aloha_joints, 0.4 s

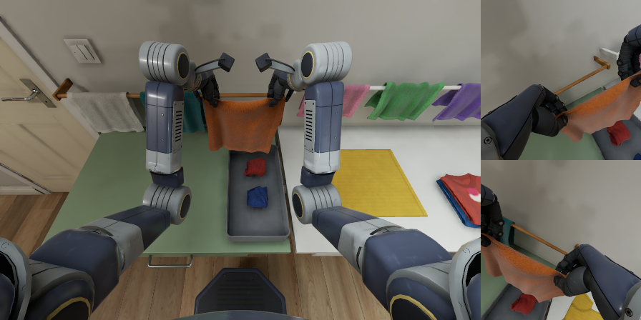R joints -9 48 -1 96 4 -100 15, 581 -93 1178, 8 21 -98, 100 1 9, 2, tips 16 39 123, 21 56 125, 5 56 124, -12 59 120, -28 53 109. L joints -10 49 -2 95 3 -100 18, 580 75 1179, 8 -21 -97, -100 0 -9, 1, tips 15 -39 123, 22 -55 125, 4 -55 124, -12 -58 120, -27 -52 108. Torso joints 708. Base. Head 0 55. Camera 107 0 1559, 57 0 -82, 0 -100 0
[-0.182, 0.849, -0.036, 1.659, 0.047, -1.747, 0.306, 0.01, 0.015, -0.039, 0.123, 0.022, -0.055, 0.125, 0.004, -0.055, 0.124, -0.012, -0.058, 0.120, -0.027, -0.052, 0.108, -0.149, 0.844, -0.013, 1.668, 0.068, -1.753, 0.256, 0.02, 0.016, 0.039, 0.123, 0.021, 0.056, 0.125, 0.005, 0.056, 0.124, -0.012, 0.059, 0.120, -0.028, 0.053, 0.109, 0.708, 0.000, 0.000, 0.000, 0.000, 0.961]

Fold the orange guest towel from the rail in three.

[-0.182, 0.849, -0.036, 1.659, 0.047, -1.748, 0.306, 0.00, 0.017, -0.059, 0.115, 0.021, -0.043, 0.120, 0.004, -0.051, 0.122, -0.012, -0.057, 0.120, -0.027, -0.052, 0.108, -0.149, 0.845, -0.013, 1.668, 0.068, -1.754, 0.256, 0.00, 0.018, 0.058, 0.115, 0.021, 0.046, 0.121, 0.005, 0.052, 0.122, -0.012, 0.058, 0.120, -0.028, 0.053, 0.108, 0.708, 0.000, 0.000, 0.000, 0.000, 0.961]
